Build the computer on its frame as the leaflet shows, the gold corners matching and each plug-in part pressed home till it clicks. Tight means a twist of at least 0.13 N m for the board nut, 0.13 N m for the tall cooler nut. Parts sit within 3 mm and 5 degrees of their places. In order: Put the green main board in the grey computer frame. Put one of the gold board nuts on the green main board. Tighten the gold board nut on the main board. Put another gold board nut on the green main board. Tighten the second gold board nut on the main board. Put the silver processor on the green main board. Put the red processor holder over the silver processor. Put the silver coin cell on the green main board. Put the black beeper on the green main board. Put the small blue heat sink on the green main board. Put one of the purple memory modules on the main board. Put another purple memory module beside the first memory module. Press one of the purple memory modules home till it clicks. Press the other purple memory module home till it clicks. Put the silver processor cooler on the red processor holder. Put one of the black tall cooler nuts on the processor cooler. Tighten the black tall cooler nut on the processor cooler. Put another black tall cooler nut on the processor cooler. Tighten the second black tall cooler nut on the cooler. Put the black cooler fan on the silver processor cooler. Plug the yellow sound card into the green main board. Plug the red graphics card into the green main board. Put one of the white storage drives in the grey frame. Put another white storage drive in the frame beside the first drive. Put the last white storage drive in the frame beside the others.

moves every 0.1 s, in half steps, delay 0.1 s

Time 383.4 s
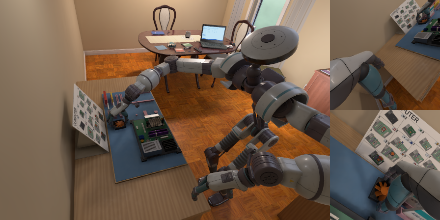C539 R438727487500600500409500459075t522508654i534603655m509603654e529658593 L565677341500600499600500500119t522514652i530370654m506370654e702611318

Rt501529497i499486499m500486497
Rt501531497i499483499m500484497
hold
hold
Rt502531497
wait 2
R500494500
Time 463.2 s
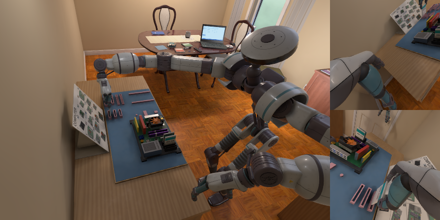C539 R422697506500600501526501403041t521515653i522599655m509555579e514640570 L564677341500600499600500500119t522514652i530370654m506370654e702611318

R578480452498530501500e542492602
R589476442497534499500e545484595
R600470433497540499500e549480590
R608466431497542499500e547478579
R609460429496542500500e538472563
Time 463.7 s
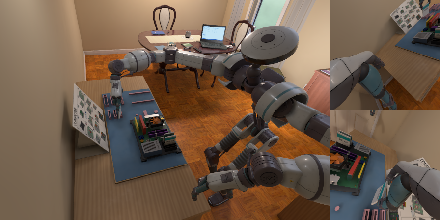C539 R445691491499600502494502400041t521515653i522599655m509555579e525636593 L565677341500600499600500500119t522514652i530370654m506370654e702611318

R609464429496542500500
R608462431497542499500
R608464431497542499500
R606466429498542501500
R605466430497542499500e497472495
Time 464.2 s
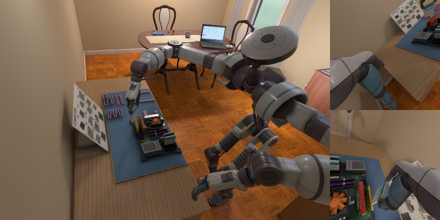C539 R473682474499600501458500409041t521515653i522599655m509555579e530630601 L565677341500600499600500500119t522514652i530370654m506370654e702611318

R605466430497542499500e486472478
R605468430497542499500e475474461
R606472429500540500500e465478449
R605476430500542500500e455480427
R604476428500542500500e449476409
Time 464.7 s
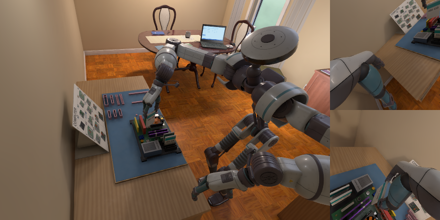C539 R500674456499600500428499431041t521515653i522599655m509555579e523623591 L565676341500600499600500500119t522514652i530370654m506370654e702611318

R605486430500542500500e445474385
R600490430500540500500e446472376
R593502438500538500500e451480369
R580512446502532499500e461488373
R556528461502522499500e473504403
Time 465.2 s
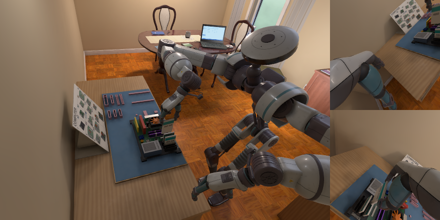C539 R525673440498600500409498460041t521515653i522599655m509555579e511618561 L565677341500600499600500500119t522514652i530370654m506370654e702612318

R533542477502514499500e483516437
R515558493e493526467
R506566498
R501568502
R500562500
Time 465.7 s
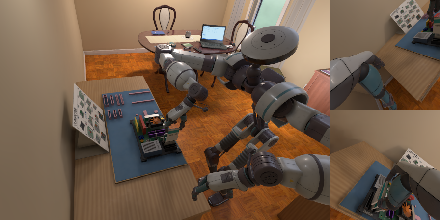C539 R530687437499600501406499465041t521516653i522599655m509555579e509626552 L565677341500600499600500500119t522514652i530370654m506370654e702611318

R500548500
R500532500e501514497
R500516500
R500504500
Rt504536493m500501500
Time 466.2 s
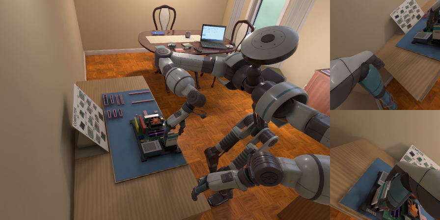C539 R529695437499600501406499465041t521515653i522599655m509555579e508630551 L565676341500600499600500500119t522514652i530370654m506370654e702611318

hold
hold
R499502498499502498500
R499504498498502497500
R500506500498502497500
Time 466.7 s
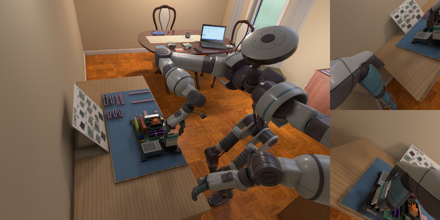C539 R530695436500600500406500466042t522515653i522599655m509556579e508630552 L565677341500600499600500500119t522514652i530370654m506370654e702611318

R500506500
R500506500
R500506500
R500506500
R500508500
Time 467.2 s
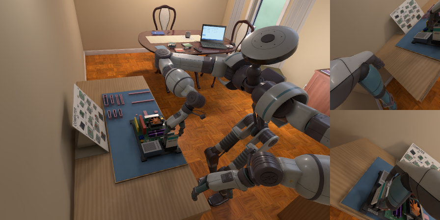C539 R530697436500600500406500466042t522515653i522599655m509556579e509632552 L565677341500600499600500500119t522514652i530370654m506370654e702611318

R500508500
R500508500t502536493
R500508500
R500510500
hold
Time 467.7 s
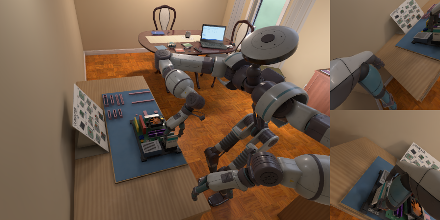C539 R530699436500600500406500466042t522515653i522599655m509556579e509633552 L565677341500600499600500500119t522514652i530370654m506370654e702611318

hold
hold
R498500501499498498500
Rt504551485i508450484
Rt504554483i508447482
Rt505556482i510445481
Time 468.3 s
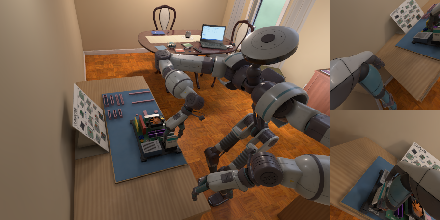C539 R529700436501600499406501466041t522516653i521599654m509556579e509634553 L565677341500600499600500500119t522514652i530370654m506370654e702611318

R500504500t504555482
R500510500
R498514501
R498514501i510442480
R500514500
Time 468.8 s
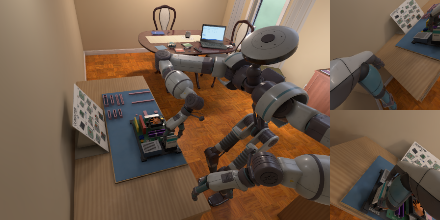C539 R529702437501600499406501466040t522518653i521601654m509556579e509635553 L565677341500600499600500500119t522514652i530370654m506370654e702611318

R499514498
R499514498e498500501
R500514500
R500514500
R498516501500500500500
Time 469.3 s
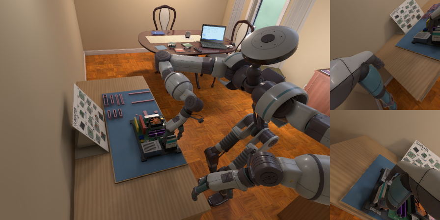C539 R530705437501600499406501466040t521518653i522601654m509556579e509636553 L565677341500600499600500500119t522514652i530370654m506370654e702611318

R498516501
R498522501
hold
Ri508443481
hold
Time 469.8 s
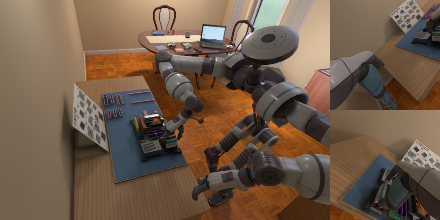C539 R530706437501600499406501466040t521518653i523601654m509556579e509637553 L565676341500600499600500500119t522514652i530370654m506370654e702611318

hold
R497514499
R497508499
R497502499
R497496499
R497494499
R499492498
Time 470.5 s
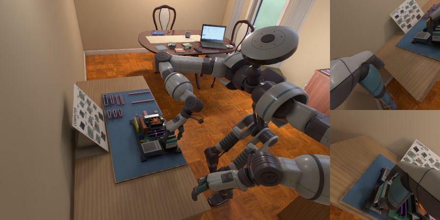C539 R530705437502600499406501466040t521518653i523601654m509556579e509637553 L565677341500600499600500500119t522514652i530370654m506370654e702611318

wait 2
Rt502529495i502469495
Rt500501500i500499500
Rt500499500i500501500
Ri501501500
Rt500501500i500501500
R500498500t500501500i500501500
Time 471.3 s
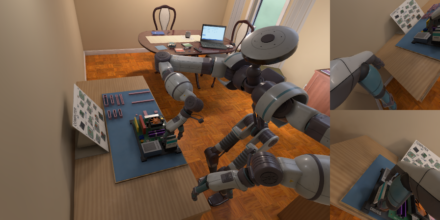C539 R529704436501600499406501466045t521514653i523603655m509556579e509637553 L565676341500600499600500500119t522514652i530370654m506370654e702611318

Rt500497499i500505500m500500501
Rt501493499i500509500m500499506
Rt500488499i499510500m500500507
Rt500490500i499510500m500500507
Rt500491501i499510500m500500507
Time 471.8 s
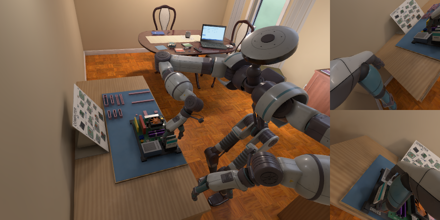C539 R529704436501600499406501466058t521506653i522613655m509556585e509636553 L565677341500600499600500500119t522514652i530370654m506370654e702611318

Rt500493501i499509500m500499506
Rt500496500i500504500m500499505
Ri500499500
Ri500497500
Ri500498500
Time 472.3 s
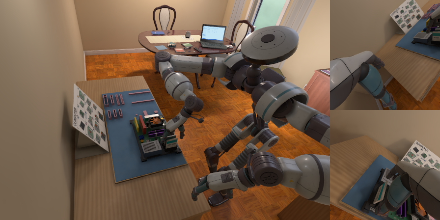C539 R529704436502600499406501466070t521498653i521621655m509555592e509637553 L565677341500600499600500500119t522514652i530370654m506370654e702611318

Ri500498500
Ri500498500
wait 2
R500496500
R500490500
R500482500
R500476500e498478501
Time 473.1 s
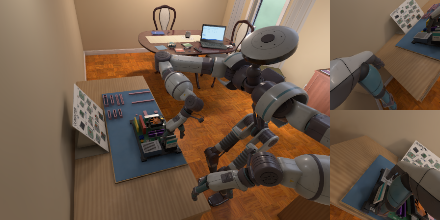C539 R529703436502600499406501466068t521498653i522618655m509555593e509636553 L565677341500600499600500500119t522514652i530370654m506370654e702611318

R497472509
R490470525500498500500
R476470556500496500500
R464474588500494500500e537478619
R456474612500492500500e556478649
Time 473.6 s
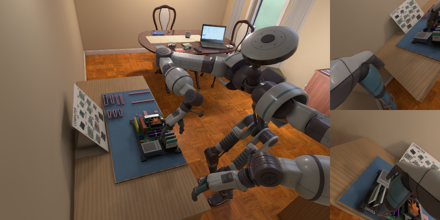C539 R526696444501600499407501464068t521498653i522618655m509555593e513630568 L565677340500600499600500500119t522514652i530370654m506370654e702611318

R451474620500492500500e571480654
R453476619500492500500e583488654
R453478616500492500500e592490643
R452476614502492499500e597492632
R451476615502492499500e603498619
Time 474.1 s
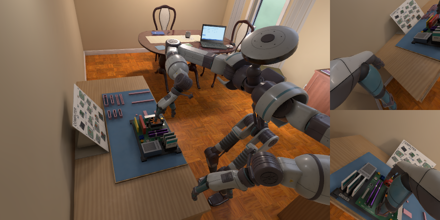C539 R514689474501600499410500457068t521498653i521618655m509555593e534626606 L565676341500600499600500500119t522514652i530370654m506370654e702611318

R452476617500492500500e609500610
R452476617500492500500
R452480617500492500500
R451478615501492502500
R452478617501494502500
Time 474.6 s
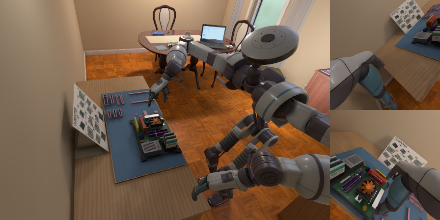C539 R501683504501600499413501450068t521498653i521618655m509555593e562628630 L565677341500600499600500500119t522514652i530370654m506370654e702611318

R453480616500494500500
R452480617500492500500
R452482617502492499500
R451482615502492499500
R452482614500492500500e551508520
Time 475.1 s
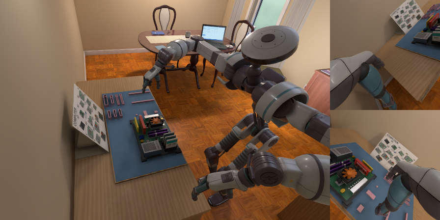C539 R488678535501600500417501444068t521498653i521618655m509555593e582629641 L565676341500600499600500500119t522514652i530370654m506370654e702611318

R451484615501492502500e543508515
R452486617501492502500e534510512 Le502502499
R455486610501492502500
R459490598500494500500
R469496577502496499500
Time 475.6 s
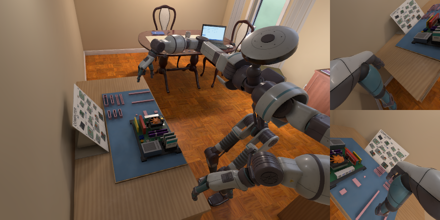C539 R476674564500600499421500438068t521498653i521618655m509555593e590631644 L565676341500600499600500500119t522514652i530370654m506370654e702612318

R479494552503496501500
R489496526
R495498510
R499498503500500500500
hold
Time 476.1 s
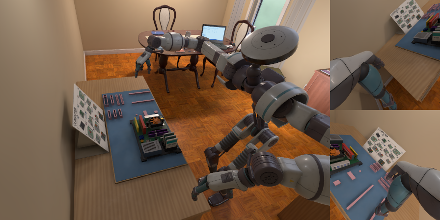C539 R471673574500600500423500437068t521498653i521618655m509555593e590630644 L565677341500600499600500500119t522514652i530370654m506370654e702612318

hold
hold
hold
hold
hold
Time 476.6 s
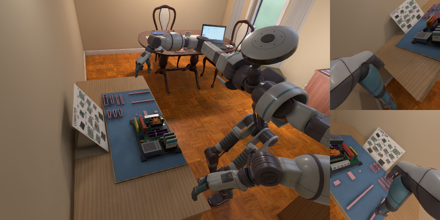C539 R471673574500600500423500437068t521498653i521618655m509555593e590631644 L565677341500600499600500500119t522514652i530370654m506370654e702612318

hold
hold
hold
hold
hold
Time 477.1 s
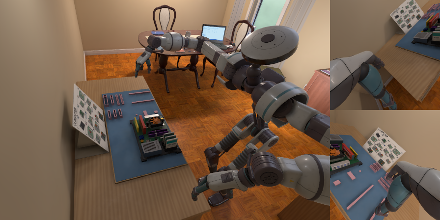C539 R471673574500600500423500437068t521498653i521618655m509555593e590631644 L565677341500600499600500500119t522514652i530370654m506370654e702612318

done
